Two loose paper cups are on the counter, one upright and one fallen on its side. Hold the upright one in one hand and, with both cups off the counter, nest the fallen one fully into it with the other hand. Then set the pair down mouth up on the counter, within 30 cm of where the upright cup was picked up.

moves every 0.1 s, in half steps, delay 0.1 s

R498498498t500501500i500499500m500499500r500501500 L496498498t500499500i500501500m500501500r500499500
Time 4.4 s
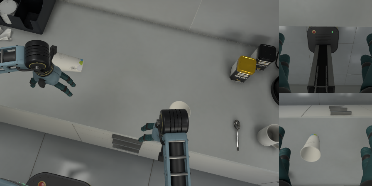C569 R540743299500600500402500522112t519434631i519566631m481566631r481434631e537703224 L446748345500600500598500478112t519566631i519434631m481434631r481566631e372706328

R504498500504498500500t500505500i500495500m500495500r500505500 L494498504500496498500t500496501i500506502m500506502r500494502
R512498503508496499500 L487498515500488498500t500487504i500520505m500520505r500480505
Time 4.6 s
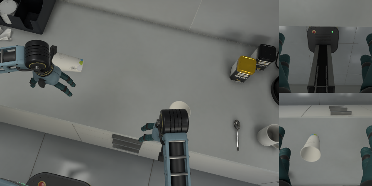C569 R540743299500600500402500522112t519435631i519565631m481565631r481435631e537703224 L446748346500600500598500479112t519565631i519435631m481435631r481566631e372706328

R529502506516494501500t500504500i500496500m500496500r500504500 L481500532500476496500t500495502i500508503m500508503r500492503
R543506511522490500500t500507502i500489503m500489503r500511503 L472502548500466494500t500488502i500520503m500520503r500480503
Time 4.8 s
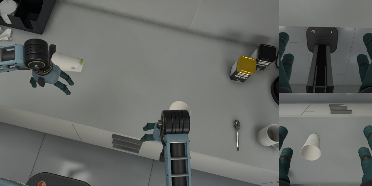C569 R541743299500600502402499520106t519439631i519561631m481561631r481439631e538703223 L445748347501600500598499482099t519559633i519444634m481444634r481556634e371706328

R553512514528488500500t500501500i500498500m500498500r500502500 L465504559499458490500t500501499i500499499m500499499r500501499
R555518516530486500500t500508501i500487502m500487502r500513502 L461506563499454490500t500493501i500511501m500511501r500489501
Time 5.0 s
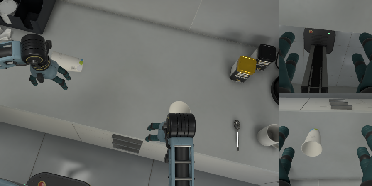C569 R545744301499600509402497518099t519442632i519557633m481557633r481443633e538706222 L443748351502600500600498492087t519554634i519451635m481451635r481550635e370706328

R553526516532486499500t500498499i500503499m500503499r500497499 L459510566499452490500t500509497i500485496m500485496r500515496
R549534514532486499500i500505498m500505498r500495498 L461516565499452490500r500513496
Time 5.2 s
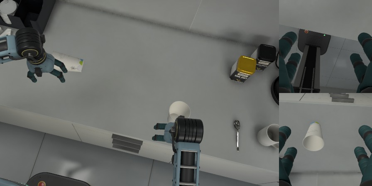C569 R549745302498599515401496515096t519443632i519555633m481555633r481445633e538707220 L441749355505600500600495501088t519555634i519451635m481451635r481549635e367707329

R547542512532488499500i500507498m500507498r500493498 L463520563499452490500i500486496m500486496
R543548509532488499500 L463524561499452490500
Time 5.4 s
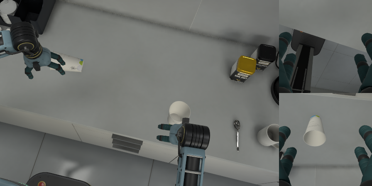C569 R554749304497597526401494509100t519442632i519557632m481557632r481443632e537708217 L437751362508600500598492518103t519561632i519441633m481441633r481559633e364708329

R539552509532488501500 L465530559499452492500
R535556507534486499500 L465536557499452492500
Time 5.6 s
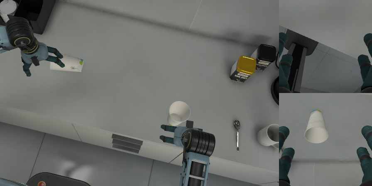C569 R558753305495594534400493505102t519441631i519559631m481559631r481441631e536708214 L434752367511599501594490532108t519562631i519438631m481438631r481562631e362709330

R533558505534486499500 L466540555499452492500
R528560504532486499500 L468544553499452490500
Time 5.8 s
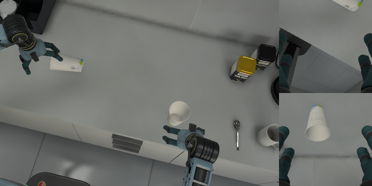C569 R561757306493590542400492500103t519441631i519559631m481559631r481441631e536708212 L432756372512599502589488544109t519562631i519437631m481437631r481562631e361711330

R526560504532488499500 L470548551499452490500
R524562504532488501500 L472550548501452490500
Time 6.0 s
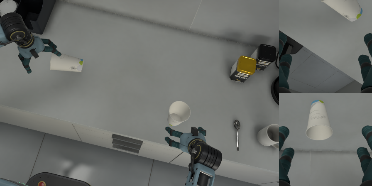C569 R563761307492587548400492496103t519441631i519559631m481559631r481441631e535709210 L430758375514599503584486553109t519562631i519437631m481437631r481562631e359713331

R522564504532488501500 L472554544501452490500
R520566502532488501500 L475556540501452490500
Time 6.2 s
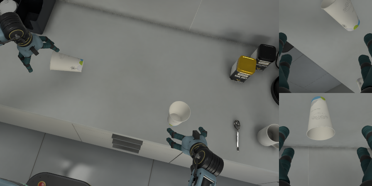C569 R565766308489582556401492492103t519441631i519559631m481559631r481441631e535711209 L428762379516599505575485564109t519562631i519437631m481437631r481562631e357715331

R518566503532488499500 L475560538499452490500
R518566501532488499500 L477562536499452490500
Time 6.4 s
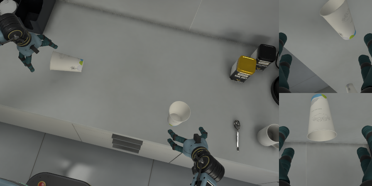C569 R567773309486576564401493486103t519441631i519559631m481559631r481441631e536714209 L426768384519598508563482576109t519562631i519437631m481437631r481562631e356717331

R516566501532486499500 L479566534499452490500
R514566501532486499500 L480566530499454490500
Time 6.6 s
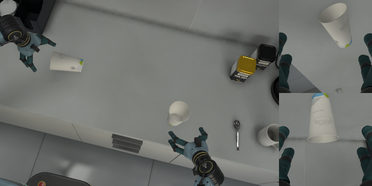C569 R569778309483569570402494482103t519441631i519559631m481559631r481441631e536717209 L424773387520597510551481584109t519562631i519437631m481437631r481562631e355720332

R514568503532488499500 L482568528499454490500
R512568501532488499500 L482568526499452490500
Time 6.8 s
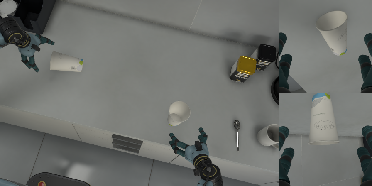C569 R570782309480564574402495479103t519441631i519559631m481559631r481441631e537720210 L423778389521597512542480588109t519562631i519437631m481437631r481562631e354722332

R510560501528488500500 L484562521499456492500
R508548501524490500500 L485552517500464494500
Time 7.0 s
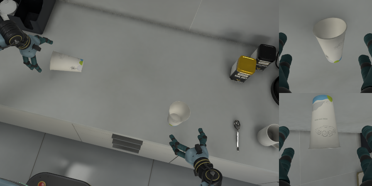C569 R571789310477556580404497474103t519441631i519559631m481559631r481441631e539724213 L422785392522597515527480594109t519562631i519437631m481437631r481562631e353725332

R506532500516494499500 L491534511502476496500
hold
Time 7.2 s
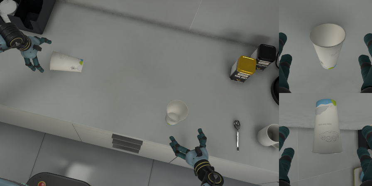C569 R572793310474550582404498471103t519441631i519559631m481559631r481441631e540726216 L421789394522596516517480597109t519562631i519437631m481437631r481562631e353727332

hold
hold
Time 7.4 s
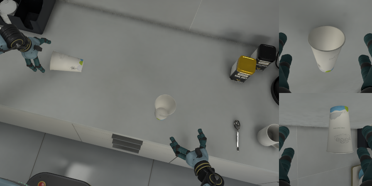C569 R572794310474549583405499470103t519441631i519559631m481559631r481441631e540728217 L420790394522596517513479597109t519562631i519437631m481437631r481562631e353728332

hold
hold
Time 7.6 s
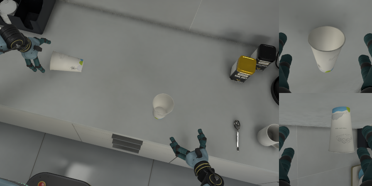C569 R572795310474548583405500470103t519441631i519559631m481559631r481441631e540728217 L420790394522596518513479597109t519562631i519437631m481437631r481562631e353728332

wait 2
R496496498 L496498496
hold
